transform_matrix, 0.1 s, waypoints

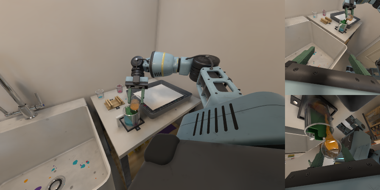R 411 -369 145, -38 69 -61, -88 -48 0, 50. L 448 86 165, 14 -86 -50, -99 -17 1, 110. Base. Head -58 32. Camera 186 -76 406, 46 -72 -52, -84 -54 0
right matrix: 0.297 -0.877 -0.378 0.411 -0.538 -0.481 0.693 -0.369 -0.789 -0.002 -0.614 0.145; gripper: 0.050
left matrix: 0.092 -0.986 0.138 0.448 -0.490 -0.166 -0.856 0.086 0.867 0.012 -0.498 0.165; gripper: 0.110
base: 0.000 0.000 0.000
head: -1.005 0.552

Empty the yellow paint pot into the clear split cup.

right matrix: 0.142 -0.880 -0.454 0.417 -0.257 -0.475 0.841 -0.380 -0.956 -0.003 -0.294 0.149; gripper: 0.047
head: -1.003 0.553
